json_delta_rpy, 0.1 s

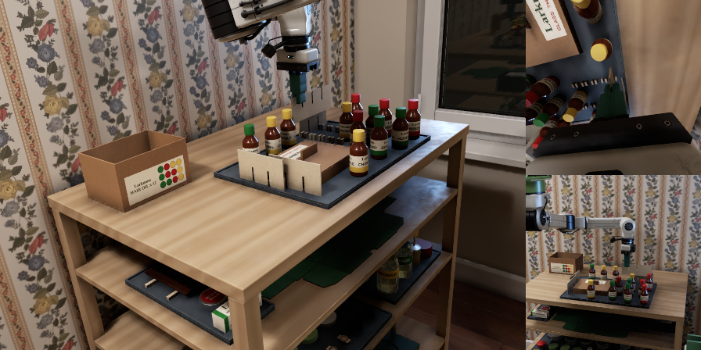R 803 -303 120, 0 0 -100, 100 2 0, 2. Base. Camera 50 644 412, 64 -67 -38, -74 -66 -8

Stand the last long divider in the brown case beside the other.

{"arm": {"position": {"x": 1.5, "y": 4.4, "z": 21.2}, "grip": 0.00}}
